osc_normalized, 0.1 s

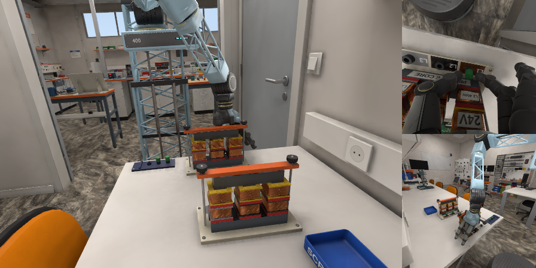R 395 309 50, 11 4 -99, -19 98 2, 27, tips 0 -26 175, 30 105 171, 0 24 177, -30 106 170. Camera 1230 135 430, -94 6 -34, 9 99 -6

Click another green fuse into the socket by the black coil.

[0.002, 0.001, 0.123, 0.001, 0.001, -0.056, 0.58, 0.000, 0.000, 0.000, 0.000, 0.042, -0.031, 0.000, -0.007, 0.001, 0.000, 0.033, -0.029]
